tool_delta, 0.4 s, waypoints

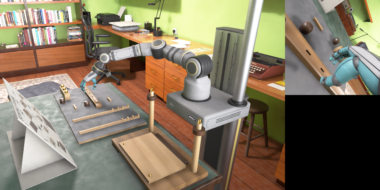R -321 556 1295, -11 97 21, -88 0 -47, 46, tips 13 10 105, 20 69 105, 5 68 105. Base. Camera 620, 0 42 91, 100 0 0

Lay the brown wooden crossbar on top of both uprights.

R506499529499499500479t500512500i500488500m500487500 B500500500
